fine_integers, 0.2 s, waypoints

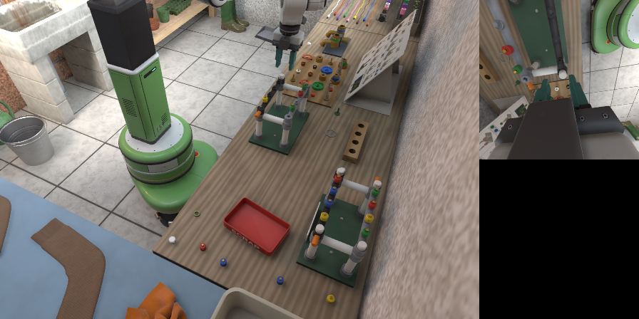R 598 44 217, 0 -1 -100, -100 0 0, 39. Base. Camera 895 -963 837, -29 61 -74, 90 43 1
59823,4366,21683,22168,-22155,66,3862,0,0,0

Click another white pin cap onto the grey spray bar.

66891,-1115,22683,22063,-22274,-53,3862,-1,-38,0
